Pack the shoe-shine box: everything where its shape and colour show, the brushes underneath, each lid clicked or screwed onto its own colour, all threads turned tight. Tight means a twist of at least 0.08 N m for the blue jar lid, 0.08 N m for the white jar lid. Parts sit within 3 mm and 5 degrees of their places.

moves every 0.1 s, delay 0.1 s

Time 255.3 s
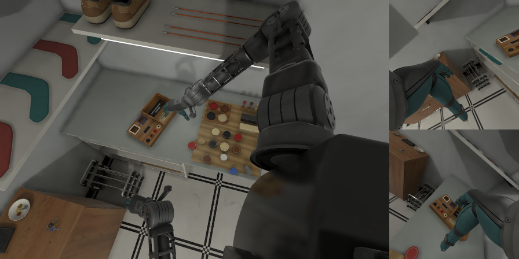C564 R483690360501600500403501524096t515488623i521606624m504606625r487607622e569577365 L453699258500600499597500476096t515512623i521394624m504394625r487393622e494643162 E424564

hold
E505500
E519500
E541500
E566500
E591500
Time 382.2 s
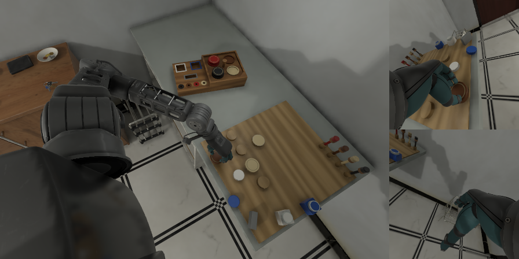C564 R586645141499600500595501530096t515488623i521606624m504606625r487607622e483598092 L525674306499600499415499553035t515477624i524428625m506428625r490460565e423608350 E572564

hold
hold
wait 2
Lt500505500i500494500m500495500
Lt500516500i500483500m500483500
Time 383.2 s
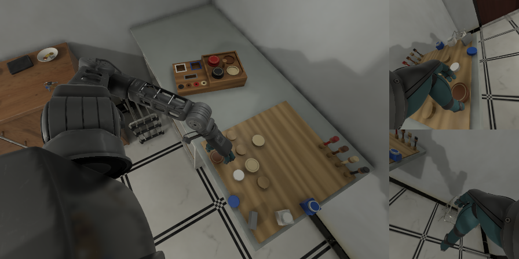C564 R586645141499600500595501530096t515488623i521606624m504606625r487607622e483598092 L525673306499600499415499553069t515495625i524411626m506411625r490460566e423607350 E572564

L500501500
L500508500501500499500
L501514500501500498500
L501515500500500498500
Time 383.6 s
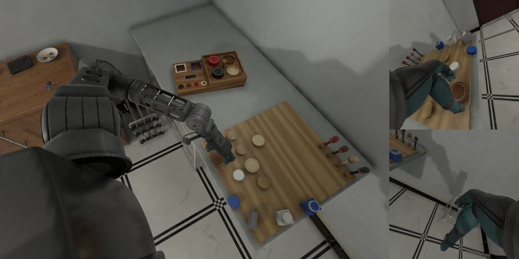C564 R586645141499600500595501530096t515488623i521606624m504606625r487607622e483598092 L525676306500600500415500553072t515497624i524410626m506410625r490460566e423609349 E572564

L501512500
L500507501
hold
hold
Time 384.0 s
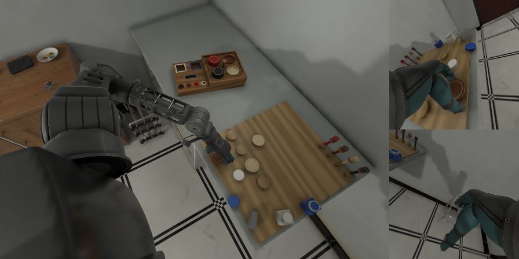C564 R586645141499600500595501530096t515488623i521606624m504606625r487607622e483598092 L525679306501600500415501553072t515497624i524410626m506410625r490460566e422610348 E572564

Lt500495500i500504500m500505500
hold
Lt500495500i500504500m500505500
Lt500496500i500504500m500505500
Lt500496500i500504500m500505500
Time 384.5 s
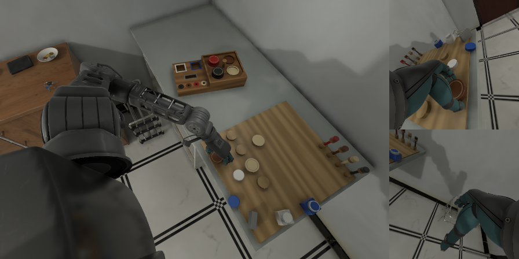C564 R586645141499600500595501530096t515488623i521606624m504606625r487607622e483598092 L525679306501600500415501553061t515491624i523415626m506416625r490460566e422610348 E572564

Lt500496500i500505500m500505500
Lt500496500i500505500m500505500
Lt500501500i500505500m500501500
Lt500497500i500501500m500502500
Lt500487499i500504500m500505499r500499498
Lt501477497i499508499m500510498r500500497
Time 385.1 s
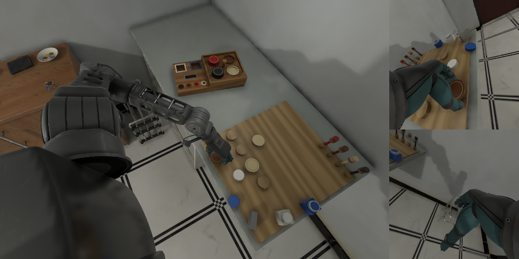C564 R586645141499600500595501530096t515488623i521606624m504606625r487607622e483598092 L525679306501600500415501553055t515490625i524420626m506420626r490460566e422610348 E572564

Lt501476496i499511498m500511497
L500493500t502476496i499513498m500513497r500500497
L501481500i499513498m500514497r500500497
L503467503500498500500t502476496r500500497
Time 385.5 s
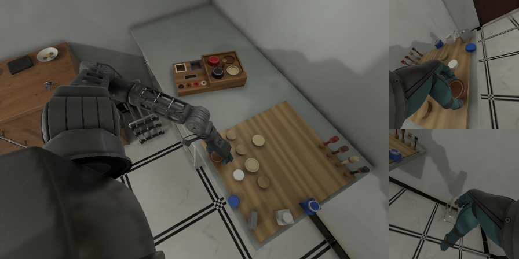C564 R586645141499600500595501530096t515488623i521606624m504606625r487607622e483598092 L525677306501600500415501553052t515487624i524420625m506421625r490460563e422610349 E572564

L505456508500496500500r500500497
L511453515500493500500e503483510
L518457522500489500500m499512497r500499497
L524466529500486500500
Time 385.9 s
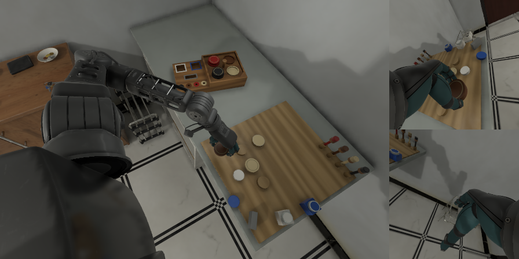C564 R586645141499600500595501530096t515488623i521606624m504606625r487607622e483598092 L529659310501600500411501546052t515487624i524420625m507421625r490460559e423603353 E572564

L528476534500483500500
L529486537499481500500r500499498
L529494537499481500500
L528499537500482500500
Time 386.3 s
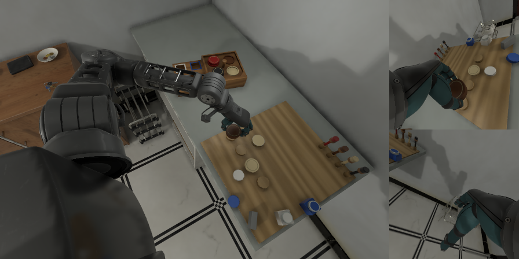C564 R586645141499600500595501530096t515488623i521606624m504606625r487607622e483598092 L542650327501600499402501518052t515487624i524420625m506421625r490458556e430605355 E572564

L526500538501482500500r499498499
L522500539500481500500
L519500540500481500500
L517500540500481500500
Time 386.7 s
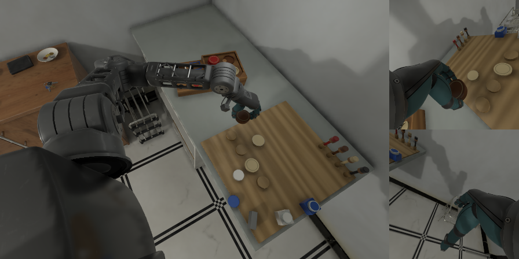C564 R586645141499600500595501530096t515488623i521606624m504606625r487607622e483598092 L551650342501600499400501494052t515487624i524420625m506421625r489457555e436609354 E572564

L516499540501481500500
L514500539501481500500
L513500540500482500500
L511500541500482500500
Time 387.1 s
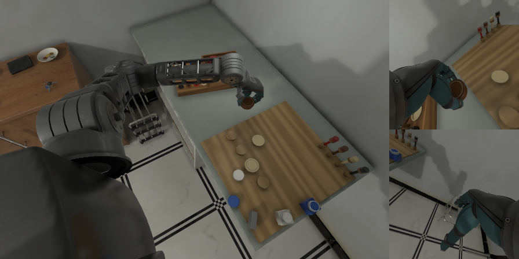C564 R586645141499600500595501530096t515488623i521606624m504606625r487607622e483598092 L557650359501600500406501467052t515487624i524420625m506421625r489456555e443613353 E572564

L508500541500481500500
L506500541501481500500
L504499542501481500500
L502499542500481500500
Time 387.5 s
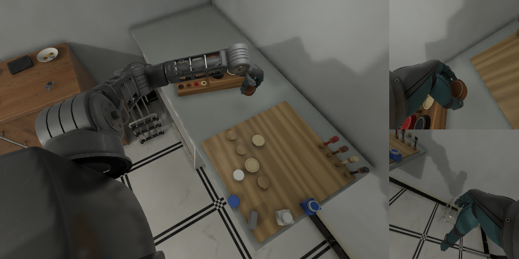C564 R586645141499600500595501530096t515488623i521606624m504606625r487607622e483598092 L561650376501600500418500442052t515487624i524420625m506421625r489456555e450616352 E572564

L500499543500481500500
L498500543501482500500
L496500543501482500500
L494500543500481500500
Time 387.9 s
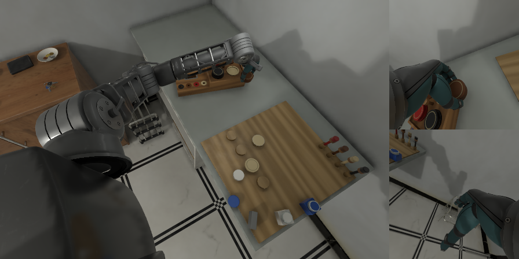C564 R586645141499600500595501530096t515488623i521606624m504606625r487607622e483598092 L560650395501600500437500422052t515487624i524420625m506421625r489456555e457616352 E572564

L492500544500481501500
L490500545501481501500
L488499545501481500500
L486500544501481500500
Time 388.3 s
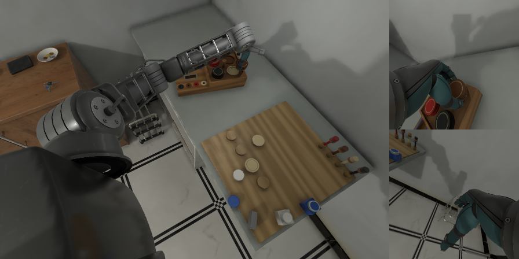C564 R586645141499600500595501530096t515488623i521606624m504606625r487607622e483598092 L556650416500600500465500406052t515487624i524420625m506421625r489456555e466613353 E572564

L485501545501482500500
L485506543500483500500
L487515539500484500500
L491522529501488500500
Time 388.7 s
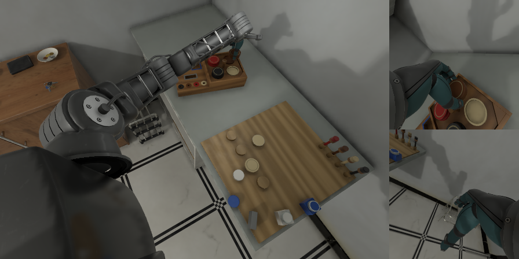C564 R586645141499600500595501530096t515488623i521606624m504606625r487607622e483598092 L550652433500600499488499401052t515487624i524420625m506421625r489456555e473610353 E572564

L495524515501493501500
L498519505
hold
L500502500
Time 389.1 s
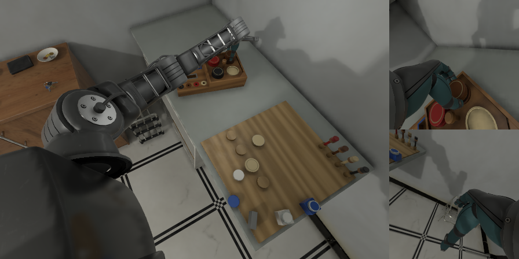C564 R586645141499600500595501530096t515488623i521606624m504606625r487607622e483598092 L548661439499600500497500400052t515487624i524420625m506421625r489456555e480608352 E572564

hold
hold
L500501500
L499503501
L499505502
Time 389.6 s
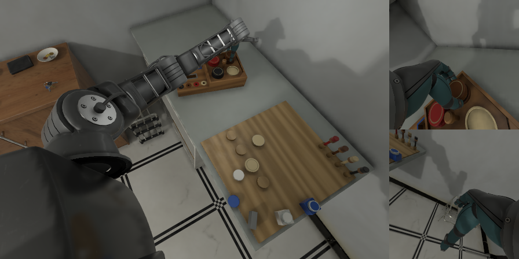C564 R586645141499600500595501530096t515488623i521606624m504606625r487607622e483598092 L548661439499600500497500400052t515487624i524420625m506421625r489456555e480608352 E572564

L499505502500500501500
L500505501
L500505501
L500505500
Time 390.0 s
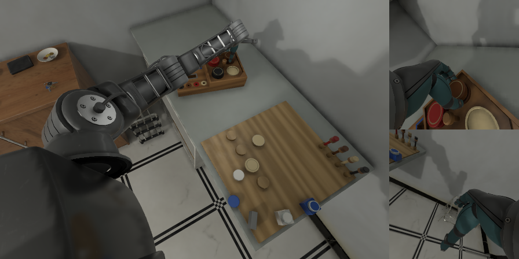C564 R586645141499600500595501530096t515488623i521606624m504606625r487607622e483598092 L548663439498600500497500400052t515487624i524420625m506421625r489456555e481608352 E572564

L500505500
L500505500
L500505500
L500505500
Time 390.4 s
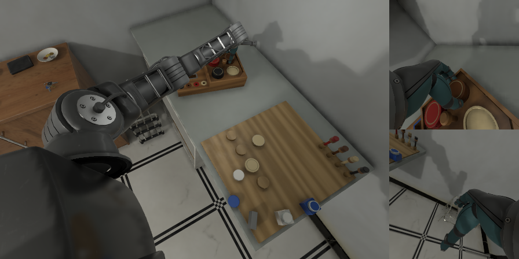C564 R586645141499600500595501530096t515488623i521606624m504606625r487607622e483598092 L548665440498600500497500400052t515487624i524420625m506421625r489456555e482608351 E572564

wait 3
Lt500487499i499506500m501506499
Lt500501500i500501500m500501500
Lt500502500i500498500m500498500
Lt500504500i500496500m499496500
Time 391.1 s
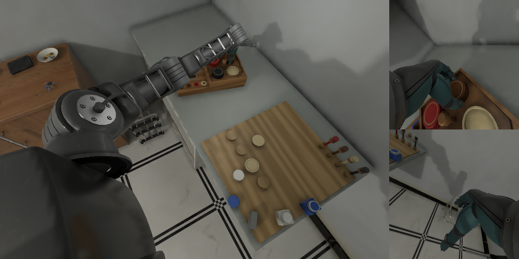C564 R586645141499600500595501530096t515488623i521606624m504606625r487607622e483598092 L548666440499600500497500400054t515489625i524420625m506421625r489456555e482608351 E572564

Lt500508500i500490500m500490500r500501503
Lm500490500r501503506
Lt500504500i500495500m501494500r501503506
Lr501502507
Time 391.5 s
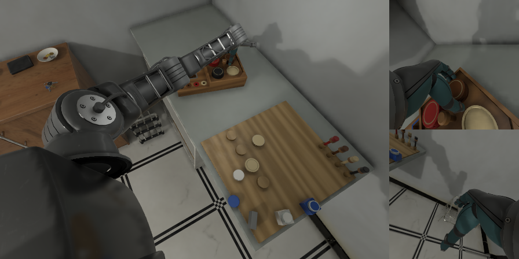C564 R586645141499600500595501530096t515488623i521606624m504606625r487607622e483598092 L548667439498600500497500400071t515496625i524411625m506411625r490459559e482608351 E572564

L500493499
L500481498500501500500r500500504
L501475488500504500500
L502478471499510500500e466512505
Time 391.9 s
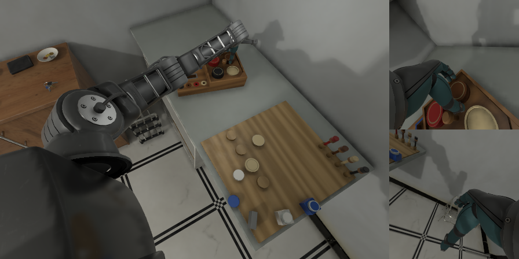C564 R586645141499600500595501530096t515488623i521606624m504606625r487607622e483598092 L548660438499600500494500400071t515496625i524411625m506411625r490460566e478609352 E572564

L503488455499514500500e458515503
L504496447499516500500
L505499445499517500500
L506500446499517500500
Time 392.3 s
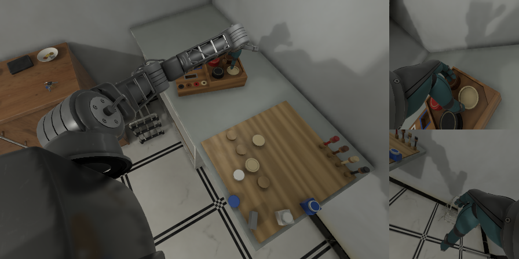C564 R586645141499600500595501530096t515488623i521606624m504606625r487607622e483598092 L550656420499600500475500403071t515496625i524411625m506411625r490460566e465614353 E572564

L505500447499517500500
L505501447499517499500
L505501446499518499500
L505500446499517500500e482501498
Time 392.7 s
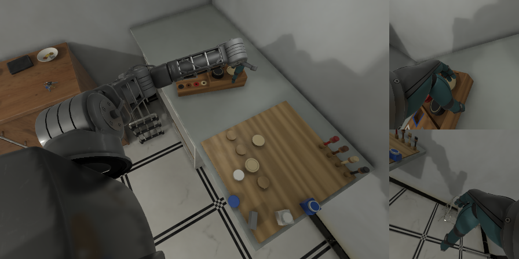C564 R586645141499600500595501530096t515488623i521606624m504606625r487607622e483598092 L552657397499600500452500412071t515496625i524411625m506411625r490460566e453617351 E572564

L505500447500517500500e486500499
L505500447500517500500e489501498
L505501446499517500500e492502497
L506500447499517500500
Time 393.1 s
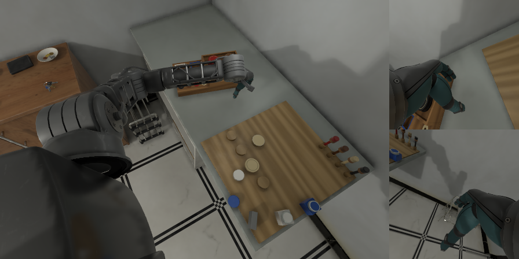C564 R586645141499600500595501530096t515488623i521606624m504606625r487607622e483598092 L554656374499600501431500427071t515496625i524411625m506411625r490460566e447618350 E572564

L506500447499517500500
L506500447499517499500
L505500447499517499500
L505500447500517500500
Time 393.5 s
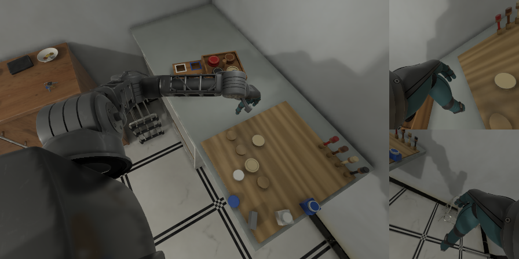C564 R586645141499600500595501530096t515488623i521606624m504606625r487607622e483598092 L556657351500600500415500447071t515496625i524411625m506411625r490460566e445620349 E572564

L505500447500517500500
L505500447499517500500
L505500447499517500500
L505500446500517500500
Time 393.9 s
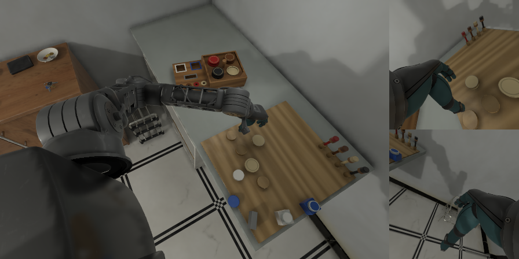C564 R586645141499600500595501530096t515488623i521606624m504606625r487607622e483598092 L558657328500600500405500470071t515496625i524411625m506411625r490460566e448623346 E572564

L506503447500517500500
L506509448499516500500
L505518455499514500500
L503529465500511500500
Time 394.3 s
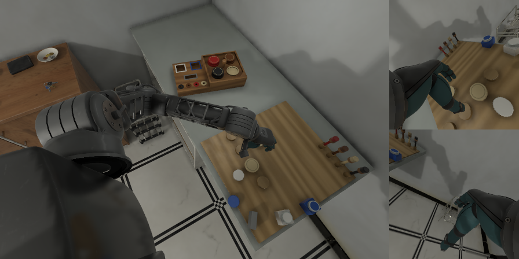C564 R586645141499600500595501530096t515488623i521606624m504606625r487607622e483598092 L560660305500600500400500494071t515496625i524411625m506411625r490460566e454628342 E572564

L501532478500507499500
L500529489500504499500
L500520497
hold
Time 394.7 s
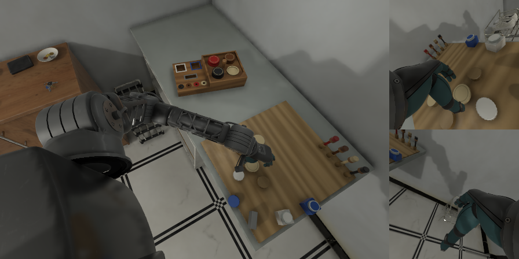C564 R586645141499600500595501530096t515488623i521606624m504606625r487607622e483598092 L561672297500600501400500504071t515496625i524411625m506411625r490460566e455632337 E572564

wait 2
L500500501
hold
L500502500
L501508500499500501500
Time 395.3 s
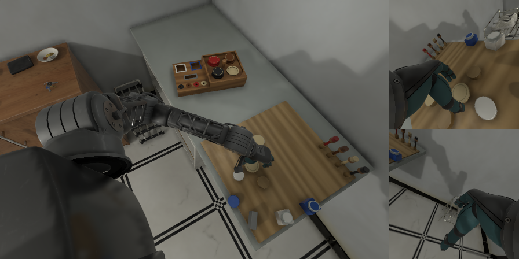C564 R586645141499600500595501530096t515488623i521606624m504606625r487607622e483598092 L561673297501600500400500503071t515496625i524411625m506411625r490460566e454632337 E572564

L501515500499500502500
L501517500
L500514500
L500508500
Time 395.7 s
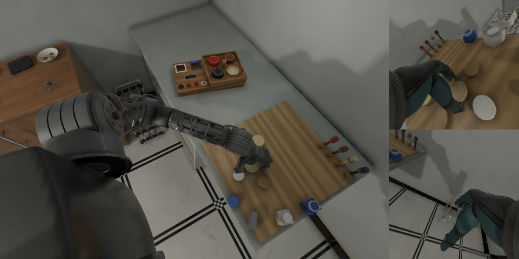C564 R586645141499600500595501530096t515488623i521606624m504606625r487607622e483598092 L561679297499600500400499503071t515496625i524411625m506411625r490460566e454634335 E572564

hold
L500500500
hold
Lt500496500i500505500m500505500
hold
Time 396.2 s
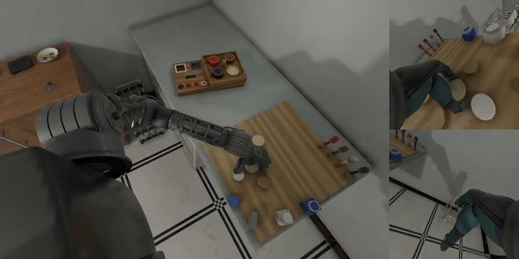C564 R586645141499600500595501530096t515488623i521606624m504606625r487607622e483598092 L561680297499600500400499503071t515496625i524411625m506411625r490460566e454634335 E572564

Li500505500m500505500
Lt500496500i500505500m500505500
Lt500496500i500505500m500505500
Li500505500m500505500
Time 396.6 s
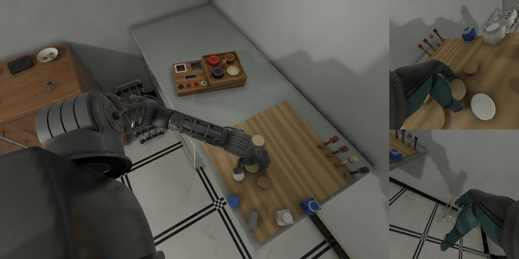C564 R586645141499600500595501530096t515488623i521606624m504606625r487607622e483598092 L561680297499600500400499503061t515492625i524416625m506416625r490460566e454634335 E572564

Lt500496500i500505500m500505500
Lt500501500i500505500m500501500
Lt500492499i500503499m500503499r500500499
Lt501483498i499506499m500507498r500500497
L500498500t501474496i499509498m500510497
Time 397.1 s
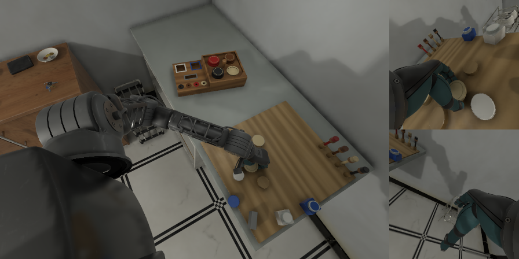C564 R586645141499600500595501530096t515488623i521606624m504606625r487607622e483598092 L561680297499600500400499503055t515491625i524422625m506421625r490460566e454634335 E572564

L500486501t501477497i499510499m500511498r500500497
L502473504500499500500t501476496i499513498m500513497r500500497
L507468516500496500500
L513471530500493500500r500500497
